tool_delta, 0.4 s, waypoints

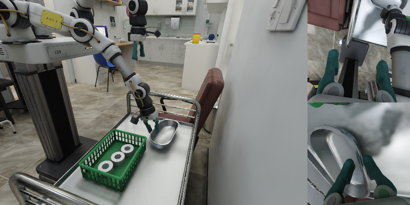R 11 419 571, 30 95 -14, -86 33 39, 16. L -67 111 727, 0 100 0, -33 0 -94, 72. Camera 1129, 1 44 90, 100 -3 0

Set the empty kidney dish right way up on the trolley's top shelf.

R503489412500500500534 L500500500500500500500
